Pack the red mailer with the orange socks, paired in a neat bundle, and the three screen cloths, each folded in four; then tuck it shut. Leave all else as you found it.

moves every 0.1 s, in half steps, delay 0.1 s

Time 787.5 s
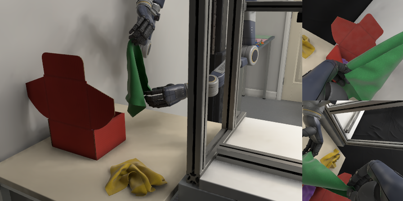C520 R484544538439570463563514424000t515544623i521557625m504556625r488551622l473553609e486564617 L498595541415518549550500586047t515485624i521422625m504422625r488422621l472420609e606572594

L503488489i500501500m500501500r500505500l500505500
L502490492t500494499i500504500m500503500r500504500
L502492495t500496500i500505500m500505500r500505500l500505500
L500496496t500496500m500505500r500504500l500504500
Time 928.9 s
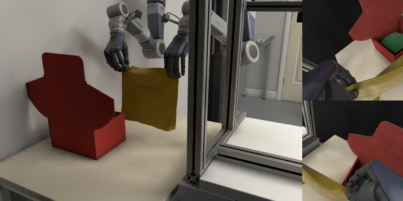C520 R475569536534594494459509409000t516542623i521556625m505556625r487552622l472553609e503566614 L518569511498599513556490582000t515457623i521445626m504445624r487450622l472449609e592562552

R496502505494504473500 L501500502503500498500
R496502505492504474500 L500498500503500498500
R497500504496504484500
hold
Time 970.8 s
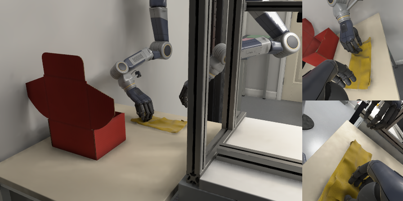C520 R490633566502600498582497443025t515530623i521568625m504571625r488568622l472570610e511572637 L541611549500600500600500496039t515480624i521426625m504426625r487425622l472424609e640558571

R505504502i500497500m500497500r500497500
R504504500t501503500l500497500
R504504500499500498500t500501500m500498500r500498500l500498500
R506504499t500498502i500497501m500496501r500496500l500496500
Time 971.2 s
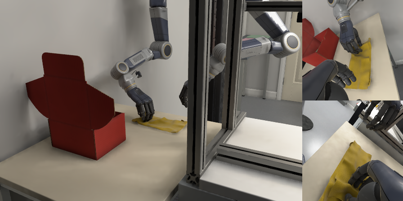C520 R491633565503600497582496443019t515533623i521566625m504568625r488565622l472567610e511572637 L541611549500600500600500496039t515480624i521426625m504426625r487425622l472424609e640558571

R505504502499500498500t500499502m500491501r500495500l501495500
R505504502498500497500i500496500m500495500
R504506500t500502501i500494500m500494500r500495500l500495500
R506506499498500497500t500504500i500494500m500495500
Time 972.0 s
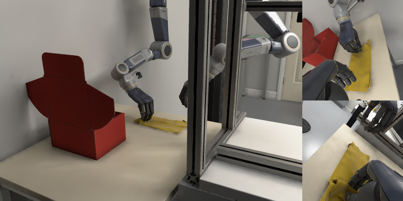C520 R492633564507600495582491443003t515537624i521556626m504555626r488553622l472555610e511572637 L541611549500600500600500496039t515480624i521426625m504426625r487425622l472424609e640558571

Ri500492498m500493499r500495500l500495500
Rt500503499i500496499m500498499
Rt501508497i499494498m500497498
Rt501512496i499492497m500496497
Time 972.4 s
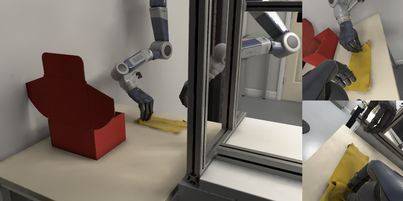C520 R493633564508600494582490443001t515536625i522553626m504552626r487548622l472549610e511572637 L542611549500600500600500496039t515480624i521426625m504426625r487425622l472424609e640558571

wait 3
R502502503m501496499
R502498503
R501494502
R499490503
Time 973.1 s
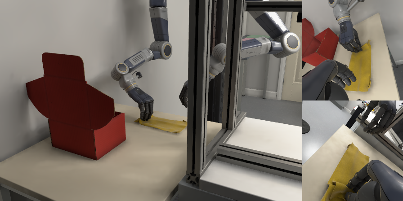C520 R493633564508600494582490443000t515537625i522552626m504551626r488547622l472549610e511572637 L541611548500600500600500496039t515480624i521426625m504426625r487425622l472424609e640558571

R500488504
R502486503 L501498502
R505478497 L503496498500496500500
R509472492 L508494493500494500500
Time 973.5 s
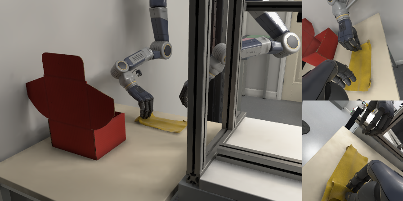C520 R493630564508600494582490443000t515537625i522552626m504551626r488547622l472549610e511572638 L542611548500600500600500497039t515480624i521426625m504426625r487425622l472424609e640558571

R512470493 L508492491500492500500
R513470495 L508490491500492500500
R512468493 L507490492500492500500
R511468491 L507490492500492500500
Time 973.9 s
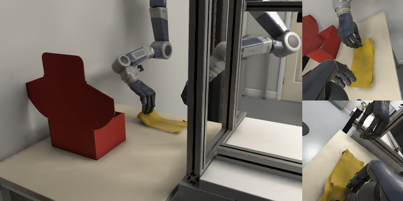C520 R495623562508600494582490444000t515537625i522552626m504551626r488547622l472549610e511572638 L543609546500600500600500502039t515480624i521426625m504426625r487425622l472424609e641557573

R511468491 L507490492500492500500
R512468493501500502500 L508492491499492498500
R512466493501502502500 L507492492499492498500
R510464494500504500500 L504492491500492500500
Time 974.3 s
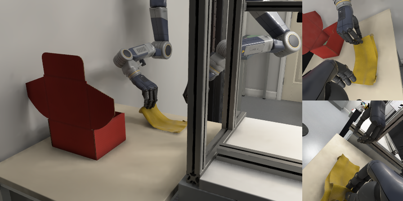C520 R498616560507600495582491443000t515537625i522552626m504551626r488547622l472549610e511572638 L545608544500600500600500509039t515480624i521426625m504426625r487425622l472424609e642557574

R511464496 L504492491498494501500
R511464496500502500500 L504492491498494501500
R512464493500502500500 L505492493500494500500
R512462493500502500500 L505492493500494500500
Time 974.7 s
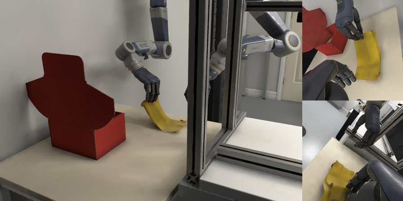C520 R500608559507600495581491441000t515537625i522552626m504551626r488547622l472549610e511572638 L546606541500600499599500514039t515480624i521426625m504426625r487425622l472424609e642557575

R510462494500504500500 L505494493500494500500
R510464494 L505494493500494500500
R511464496499502498500 L504492491500494500500
R511462496499504498500 L504492491500494500500
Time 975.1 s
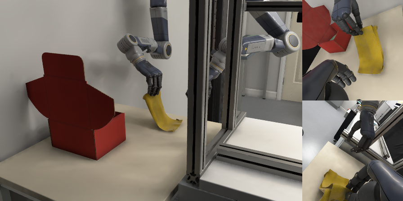C520 R503600557507600495579491440000t515537625i522552626m504551626r488547622l472549610e511572637 L547605539500600500598500518039t515480624i521426625m504426625r487425622l472424609e642558576

R508466498500512500500 L503494496500496500500
R505468502500518500500
R505470504499522498500
R505470504499524498500
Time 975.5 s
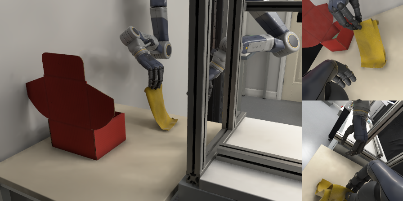C520 R504593556507600493573491432000t515537625i522552626m504551626r488547622l472549610e511572637 L547604538500600500598500521039t515480624i521426625m504426625r487425622l472424609e642558577

R506470506499522498500
R505470504497522499500
R505472504500524500500
R505472504500524500500
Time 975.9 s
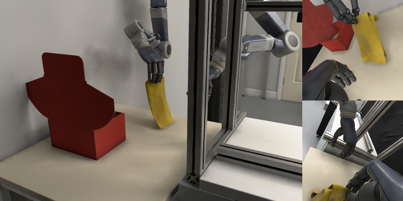C520 R505587557506599491560489420000t515537625i522552626m504551626r488547622l472549610e511572642 L547604538500600500598500520039t515480624i521426625m504426625r487425622l472424609e642558577

R501482506498524501500
R499492507497526499500
R500498509497528499500
R499500510498528501500
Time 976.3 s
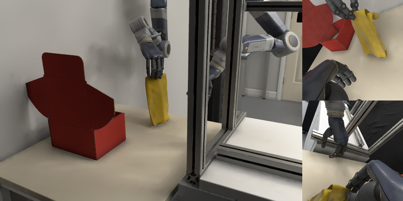C520 R506584557505599490543489410000t514537625i522552626m504551626r488547622l472549610e511572647 L547604538500600500598500520039t515480624i521426625m504426625r487425622l472424609e642558577

R499498510500528500500
R499498507500528500500
R499498507498530501500e486492536
R500500509498528501500
